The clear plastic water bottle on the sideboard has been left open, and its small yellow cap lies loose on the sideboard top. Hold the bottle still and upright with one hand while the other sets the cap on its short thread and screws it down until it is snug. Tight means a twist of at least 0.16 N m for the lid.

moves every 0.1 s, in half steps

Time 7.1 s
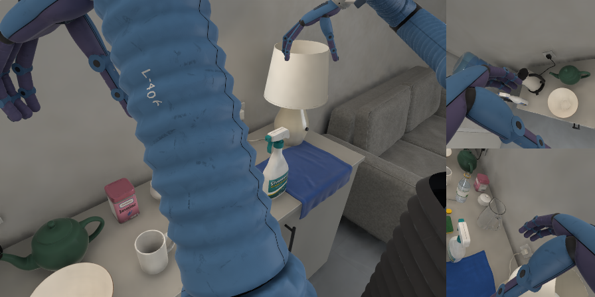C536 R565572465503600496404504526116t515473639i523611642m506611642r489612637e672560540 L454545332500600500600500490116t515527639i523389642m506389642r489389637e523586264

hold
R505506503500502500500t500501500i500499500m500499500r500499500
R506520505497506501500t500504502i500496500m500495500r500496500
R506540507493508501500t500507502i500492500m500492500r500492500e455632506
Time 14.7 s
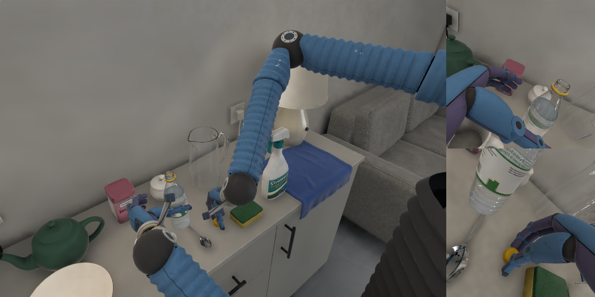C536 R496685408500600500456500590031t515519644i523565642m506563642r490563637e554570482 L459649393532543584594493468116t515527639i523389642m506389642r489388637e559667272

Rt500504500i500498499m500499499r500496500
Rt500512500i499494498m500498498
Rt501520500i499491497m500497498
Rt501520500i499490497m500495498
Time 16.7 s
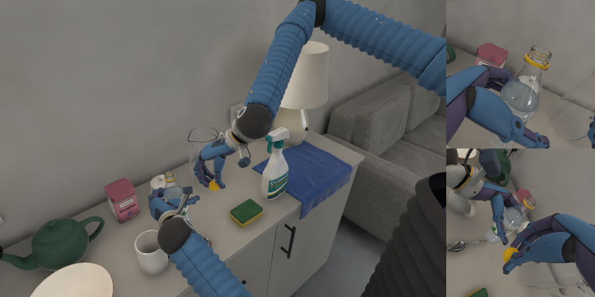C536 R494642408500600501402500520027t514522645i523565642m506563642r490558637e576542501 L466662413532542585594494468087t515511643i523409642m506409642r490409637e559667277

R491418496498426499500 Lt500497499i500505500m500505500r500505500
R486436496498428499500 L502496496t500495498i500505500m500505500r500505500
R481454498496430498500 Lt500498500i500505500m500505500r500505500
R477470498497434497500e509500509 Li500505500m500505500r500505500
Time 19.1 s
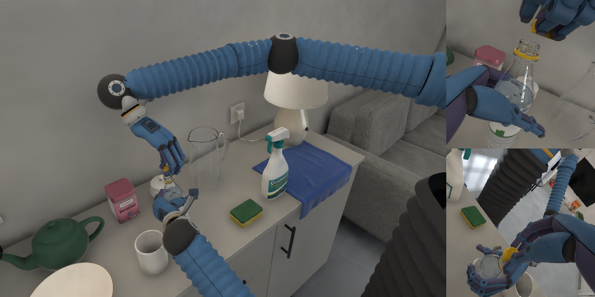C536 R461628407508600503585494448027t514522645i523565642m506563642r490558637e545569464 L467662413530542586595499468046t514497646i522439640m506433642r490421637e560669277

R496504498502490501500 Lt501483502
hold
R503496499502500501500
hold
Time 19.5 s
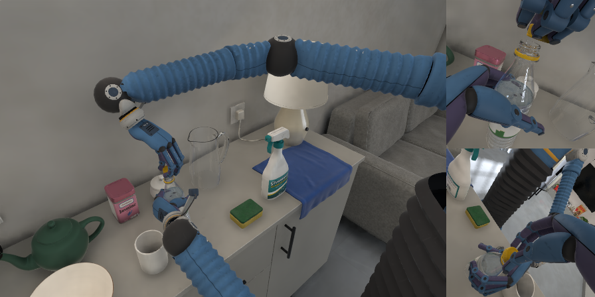C536 R460629407508600504588495452027t515522645i524565642m506563642r490558637e544569463 L468662413530542586595499468042t515494647i523440640m506434642r490422637e560669277

R503496497
R502496496
hold
L502494496
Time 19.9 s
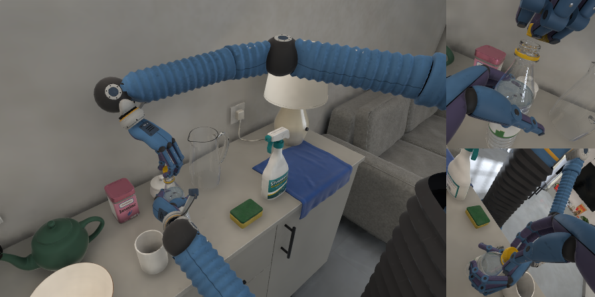C536 R460629407507600504587495452027t515522645i524565642m506563642r490558637e544569462 L468662413530542586595499468043t515494647i523440640m506434642r490422637e560669277

hold
hold
hold
R503496495
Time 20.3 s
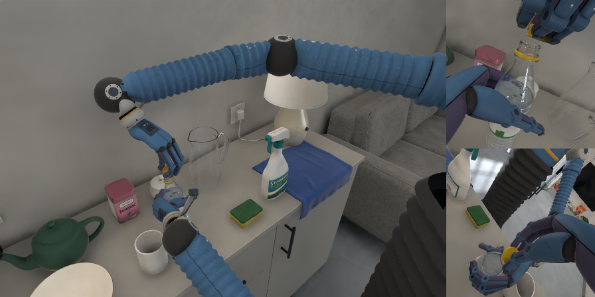C536 R460629407507600504587495452027t515522645i524565642m506563642r490558637e544569463 L467662413530542586595499468043t514494647i523440640m506434642r490422637e560669276

R502496492
R501498489501500498500
R501498489 Lt501487501i498512497m499507497r500504500
R501498489503498499500
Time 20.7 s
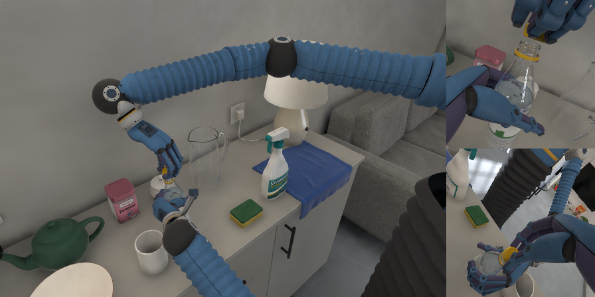C536 R460629405508600504587495452027t515522645i524565642m506563642r490558637e543569461 L467662413530542586595499468043t514494647i523440640m506434642r490422637e561669276

R502498492
hold
hold
hold
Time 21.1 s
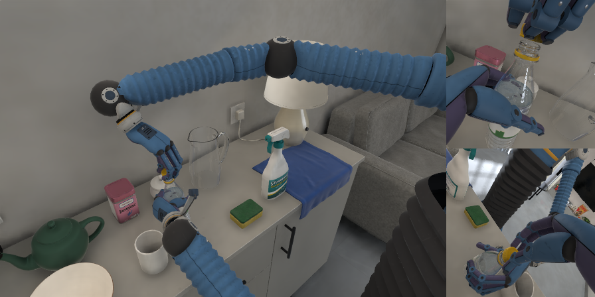C536 R459630405508600505588495452027t515522645i524565642m506563642r490558637e543569460 L467662413530542586595499468042t514494647i522440641m506434642r489422638e560669276

hold
hold
R503494497
Li499511497m500507498r500504499
hold
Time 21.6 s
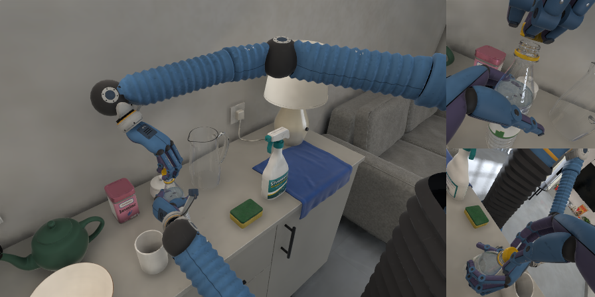C536 R460629405508600505588495452027t515522645i524565642m506563642r490558637e543569460 L467662413530542586595499468043t514494647i522440641m506434642r489422637e560669276

R503496497
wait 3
R503498499500502500500
R503500499
R503502499
R503502497e490502482
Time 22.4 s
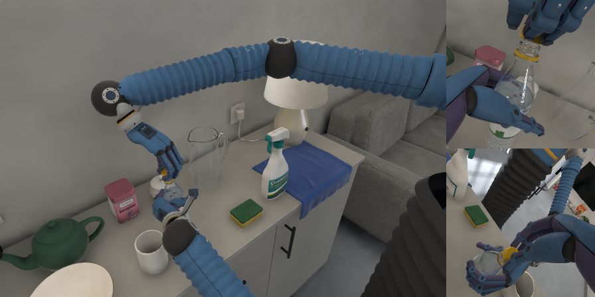C536 R460630405509600505587495452027t515522645i524565642m506563642r490558637e543570460 L467662413530542586595499468043t514495647i522440641m506434642r489422637e560669276

R503504497 Li499510498m500506498r500504500
R503504497
R505510498
R503506499
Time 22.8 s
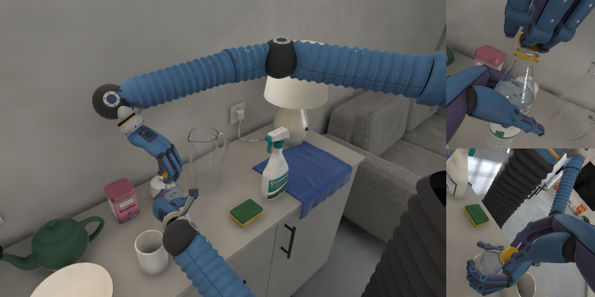C536 R460632405509600505587495452027t515522645i524565642m506563642r490558637e543570460 L468662413530542586595499468044t514495647i523439642m506434642r489422638e561668277

R503502499
hold
hold
R503498499501514498500t502528498i497483494m500491496
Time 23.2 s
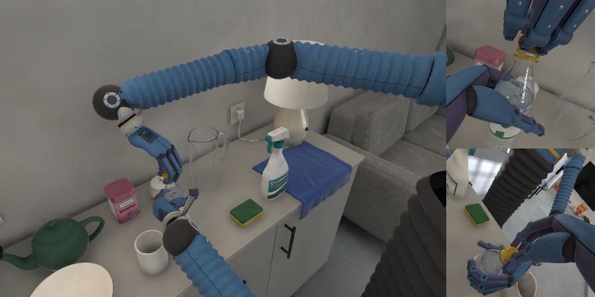C536 R460633405508600505587495452027t515522645i524565642m506563642r490558637e543570460 L468662413529542586595499468044t514495647i523439642m506434642r489422638e561668277

R503498499503532499500t502530498
R502498501504550502500i497482494m500490496
R504498502505562504500e520500547 L503494499
R504498502506574505500
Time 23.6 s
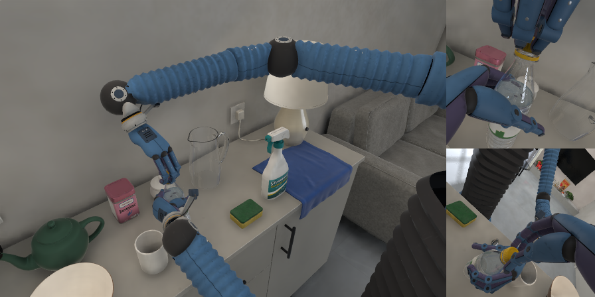C536 R460633405509599505567498426026t513523645i523565642m506563642r490558637e546570468 L467662413530542586595499468044t514495647i523439642m506434642r489422638e561668276

R504498502506584505500e536494570
R504498502506588505500
R504498500506586505500e542484566
R505496498506586505500
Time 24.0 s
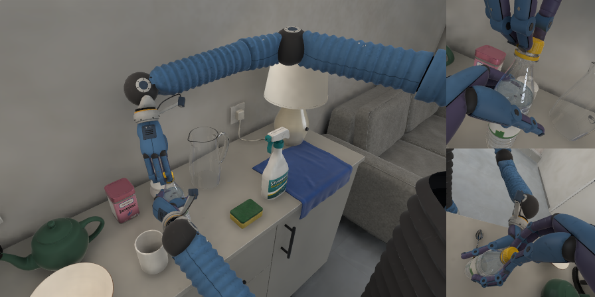C536 R460633406509599506511505401026t514523645i523565642m506563642r490558637e556566483 L467662413530542586595499467043t514495647i523439642m506434642r489422638e561668276

R505496498506588505500t505529498e537458548
R507498499506588505500 L502496496
R505496498506586507500e532436526
R505498498506578507500
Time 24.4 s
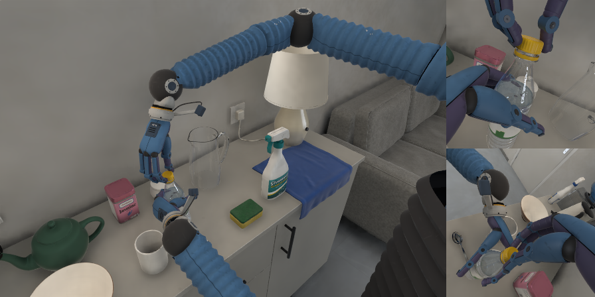C536 R461633406510599506449510414026t515523645i523565643m506563643r490558637e564554492 L468662413530542586595499467043t514495647i522439642m506434642r489423638e561668277

R505498498505572504500e513422491
R504496495505568504500
R504496495506566505500 Lm499505498
R506498496506566505500e493434457
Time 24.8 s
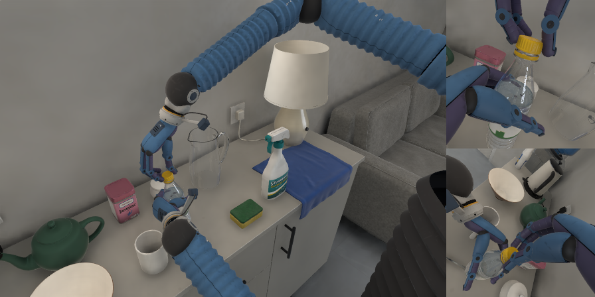C536 R461633406510599505413511451026t515523645i523565643m506563643r490558637e566535488 L467662413530542586595499467044t514495647i522439642m506434642r489423638e561668277

R506498496507568503500e488478473
R504498495507570503500e481526489
R503498497506576505500e474532484
R503498497508582506500 L503494499
